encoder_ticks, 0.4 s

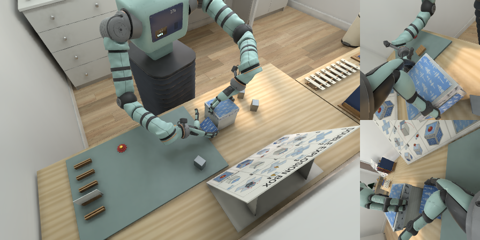R joints 29 24 -4 79 114 -85 72, 521 -122 75, -27 96 1, 77 22 -60, 81, tips 13 -29 91, 18 108 92, 4 109 93. L joints 71 21 -49 68 114 -88 -25, 519 -38 95, -1 0 -100, 17 98 0, 81, tips 13 22 96, 17 -101 97, 3 -100 98. Torso joints 239. Base. Camera 850 -494 740, -49 34 -80, 63 77 -7
2379,2318,1998,2947,3351,1084,2872,81,13,-29,91,18,108,92,4,109,93,2850,2292,1492,2825,3342,1049,1758,81,13,22,96,17,-101,97,3,-100,98,239,0,0,2048

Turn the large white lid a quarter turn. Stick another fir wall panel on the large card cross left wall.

2375,2335,2001,2965,3366,1076,2888,81,12,-29,91,18,107,92,4,109,92,2857,2275,1488,2813,3334,1056,1761,81,12,22,96,17,-99,98,3,-99,99,239,0,0,2048
